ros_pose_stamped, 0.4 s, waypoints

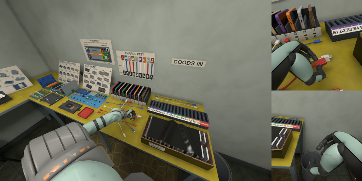R 376 -288 1015, 2 57 -82, 100 -4 1, 14, tips 14 21 91, 14 58 91, 6 37 62. L 398 399 834, 33 -47 -82, -82 -57 0, 5, tips 15 -26 90, 15 -50 92, 5 -37 54. Base. Head 44 35. Camera 83 61 1462, 56 57 -60, 69 -72 -4
right_pose: {position: {x: 0.3763, y: -0.2884, z: 1.0148}, orientation: {x: -0.686, y: -0.663, z: -0.218, w: 0.207}}
right_gripper: {position: 0.0138}
right_thumb: {thumb_x: 0.0142, thumb_y: 0.0208, thumb_z: 0.0907}
right_index: {index_x: 0.0141, index_y: 0.0579, index_z: 0.0914}
right_middle: {middle_x: 0.0056, middle_y: 0.0366, middle_z: 0.0623}
left_pose: {position: {x: 0.3984, y: 0.3992, z: 0.8341}, orientation: {x: 0.844, y: -0.443, z: 0.266, w: 0.140}}
left_gripper: {position: 0.0049}
left_thumb: {thumb_x: 0.0149, thumb_y: -0.0261, thumb_z: 0.0902}
left_index: {index_x: 0.0150, index_y: -0.0505, index_z: 0.0915}
left_middle: {middle_x: 0.0052, middle_y: -0.0367, middle_z: 0.0542}
base: {forward: 0.0000, left: 0.0000, turn_left: 0.000}
head: {pan: 0.761, tilt: 0.609}

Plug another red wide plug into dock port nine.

right_pose: {position: {x: 0.3765, y: -0.2886, z: 1.0146}, orientation: {x: -0.686, y: -0.663, z: -0.218, w: 0.208}}
right_thumb: {thumb_x: 0.0142, thumb_y: 0.0208, thumb_z: 0.0908}
right_index: {index_x: 0.0142, index_y: 0.0584, index_z: 0.0916}
right_middle: {middle_x: 0.0056, middle_y: 0.0366, middle_z: 0.0624}
left_pose: {position: {x: 0.3990, y: 0.3993, z: 0.8347}, orientation: {x: 0.844, y: -0.444, z: 0.266, w: 0.140}}
left_gripper: {position: 0.0000}
left_thumb: {thumb_x: 0.0150, thumb_y: -0.0337, thumb_z: 0.0869}
left_index: {index_x: 0.0163, index_y: -0.0429, index_z: 0.0874}
left_middle: {middle_x: 0.0052, middle_y: -0.0377, middle_z: 0.0527}
base: {forward: 0.0002, left: 0.0001, turn_left: 0.000}
